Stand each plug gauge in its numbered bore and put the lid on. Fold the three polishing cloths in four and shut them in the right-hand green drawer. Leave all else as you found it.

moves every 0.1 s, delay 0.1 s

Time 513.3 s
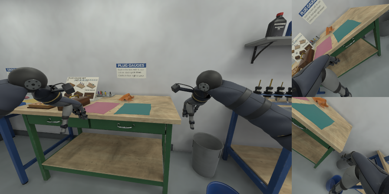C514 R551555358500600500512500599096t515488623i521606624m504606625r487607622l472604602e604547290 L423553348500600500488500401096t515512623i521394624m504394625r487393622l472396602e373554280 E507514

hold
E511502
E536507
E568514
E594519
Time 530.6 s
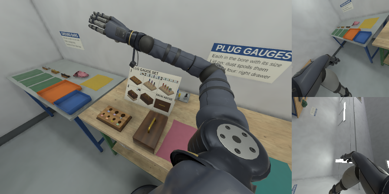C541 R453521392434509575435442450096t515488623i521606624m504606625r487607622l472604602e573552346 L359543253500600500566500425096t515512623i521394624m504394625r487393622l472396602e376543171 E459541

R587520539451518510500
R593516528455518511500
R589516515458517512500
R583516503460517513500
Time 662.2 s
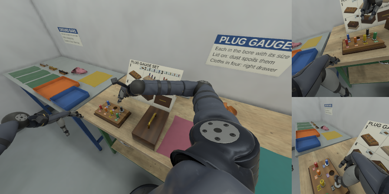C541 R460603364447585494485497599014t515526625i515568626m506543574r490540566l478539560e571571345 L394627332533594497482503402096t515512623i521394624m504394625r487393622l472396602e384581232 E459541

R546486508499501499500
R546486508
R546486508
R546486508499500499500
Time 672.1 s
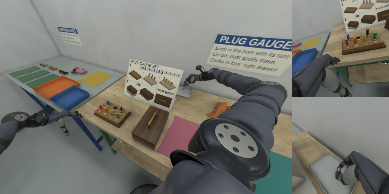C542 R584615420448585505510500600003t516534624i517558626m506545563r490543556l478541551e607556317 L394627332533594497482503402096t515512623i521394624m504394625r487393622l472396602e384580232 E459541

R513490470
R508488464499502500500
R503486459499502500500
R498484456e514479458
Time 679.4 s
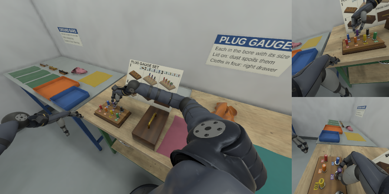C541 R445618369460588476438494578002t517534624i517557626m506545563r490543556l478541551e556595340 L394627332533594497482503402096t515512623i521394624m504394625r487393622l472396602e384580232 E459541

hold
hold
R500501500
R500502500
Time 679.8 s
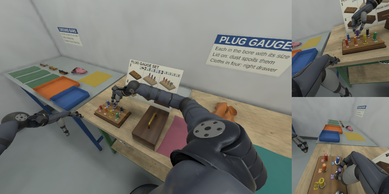C541 R445619368460588476438494578002t517534624i517557626m506545563r490543556l478541551e556595340 L394627332533594497482503402096t515512623i521394624m504394625r487393622l472396602e384580232 E459541

R500503500
R500504500
R500504500
R501504500
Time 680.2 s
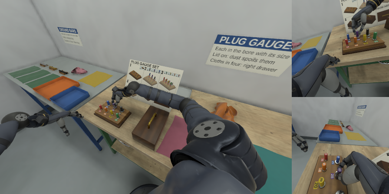C541 R445621368460588475438494578002t517534624i517557626m506545563r490543556l478541551e556596340 L394627332533594497482503402096t515512623i521394624m504394625r487393622l472396602e384580232 E459541

R501503500
R500503500
hold
hold
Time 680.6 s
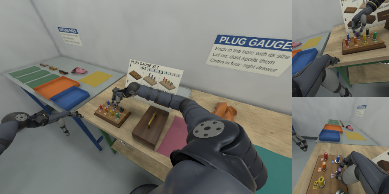C541 R445622369460588476438494578002t517534624i517557626m506545563r490543556l478541551e556596340 L394627332533594497482503402096t515512623i521394624m504394625r487393622l472396602e384581233 E459541

Rt501511497i501489496
Rt500504499i500496499
Rt500499500i500501500
Rt500498500i500502500
Rt500497500i500503500
R501500500t500496500i500504500
hold
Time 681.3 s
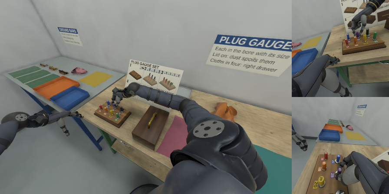C541 R445622368460588476438494578006t517532624i517560626m506545563r490543556l478541551e556596340 L394627332533594497482503402096t515512623i521394624m504394625r487393622l472396602e384581232 E459541

Rt499499500i499503500m500498503r500498504l500499502
Rm500500506r500499503l501498505
Rm500500506r500498507
Rt499497500i499503500m500500503r500500504l500499503
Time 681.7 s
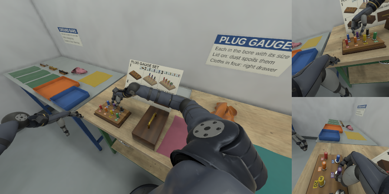C541 R445622369460588476438494578009t516530624i516564626m506544567r490542559l478540554e557596340 L394627332533594497482503402096t515512623i521394624m504394625r487393622l472396602e384580232 E459541

Rt499496500i499504499m500498505r500500504l500500502
Rr500500502l500500502
Rr500500502l501499502
Rm500500502r500500502l500500502
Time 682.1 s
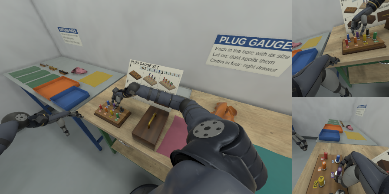C541 R445622369460588476438494578014t515526625i515567625m506543573r490541564l478539558e557596340 L394627332533594497482503402096t515512623i521394624m504394625r487393622l472396602e384580232 E459541

Rm500501502r500500502l500500502
Rr500499501
Rr500499501
hold
R500499499
R500496499
R500492500
R499485500
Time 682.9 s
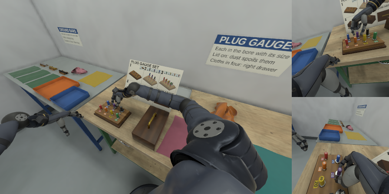C541 R445621368460588476438494578015t515526624i515568625m506544574r490540566l478539560e557596340 L394627332533594497482503402096t515512623i521394624m504394625r487393622l472396602e384580232 E459541

R500479500500500499500t500499500
R503475498500499498500
R508474495501498497500t500497500i500503500
R515475490504496494500
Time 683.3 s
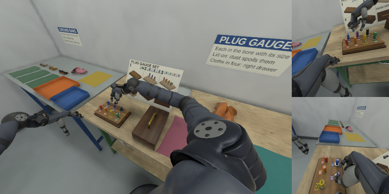C541 R446613368461589475438495578015t515525624i515568625m506544574r490540566l478539560e556593342 L394627332533594497482503402096t515512623i521394624m504394625r487393622l472396602e384580232 E459541

R522475486505494491500t500496500i500504500
R528474483506493488500t500497500i500503500
R531474481507493488500t500496500i499504500e514475506
R530475481507493488500t500496500i499504500
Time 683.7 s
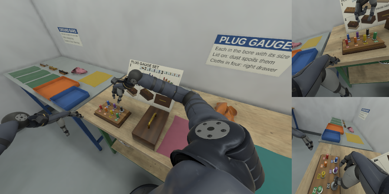C541 R455603363474594480432497573021t515522624i515572625m506544575r490540566l478539560e560586344 L394627332533594497482503402096t515512623i521394624m504394625r487393622l472396602e384580232 E459541

R529477482505493488500t500496500i500504500
R524480485504494490500t500497500
R518484489504496492500t500498500i500502500
R512490493503497494500
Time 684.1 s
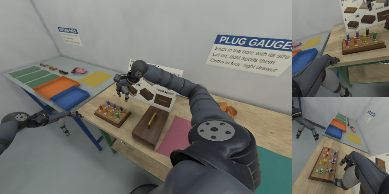C541 R468593356491599487425502566028t515517624i515577625m506544575r490540566l478539560e565577346 L394627332533594497482503402096t515512623i521394624m504394625r487393622l472396602e384580232 E459541

R507494495t500499500
R504497497500499498500
hold
hold
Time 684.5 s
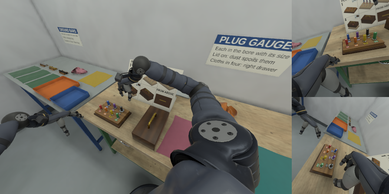C541 R472590354497599490424505564029t515516624i515577625m506544575r490540566l478539560e565575346 L394627332533594497482503402096t515512623i521394624m504394625r487393622l472396602e384580232 E459541

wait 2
R499500500
L499500499 B500500498
R498500499500499500500 L498500498 B500500496
R497500499 L497500497 B500500493
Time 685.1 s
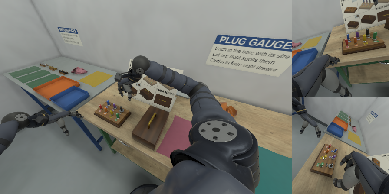C541 R472590354498599489424505564029t515516624i515577625m506544575r490540566l478539560e565575346 L394627332533594497482503402096t515512623i521394624m504394625r487393622l472396602e384580232 E459541

R496500499 L497500496500499500500 B500500491
R494500498500499500500 L496500495 B500500488
R492499497500498501500 L494500493500498500500 B500500485
R490499497500498501500 L492500491500498500500 B500500483
